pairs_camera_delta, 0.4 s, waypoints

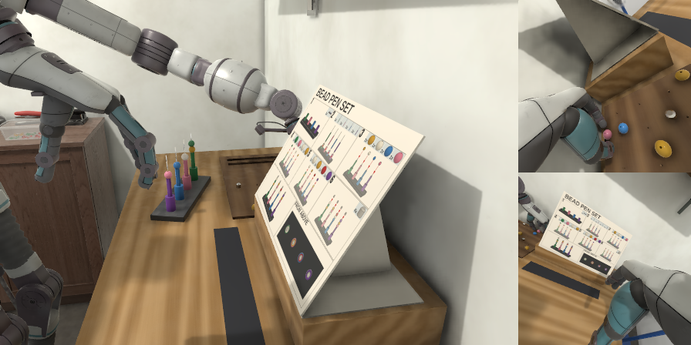R -225 -2 535, 0 93 36, 100 0 -1, 119, tips 21 -14 152, 30 130 154, 6 130 155. L 158 48 1108, 19 87 45, -48 -32 82, 18, tips 22 -31 153, 23 -85 155, 8 -54 93. Base. Camera 482, -1 -93 -37

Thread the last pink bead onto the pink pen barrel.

R: position x=+0 y=+0 z=+0 thumb thumb_x=+0 thumb_y=+0 thumb_z=+0 index index_x=+0 index_y=+0 index_z=+0 | L: position x=-1 y=+1 z=+0 rotation rx=+0.1 ry=+0.0 rz=+0.0 grip=-8 thumb thumb_x=+0 thumb_y=-5 thumb_z=+0 index index_x=+1 index_y=+7 index_z=-1 middle middle_x=+0 middle_y=+0 middle_z=+0 | base forward=+0 left=+0 turn_left=+0.0
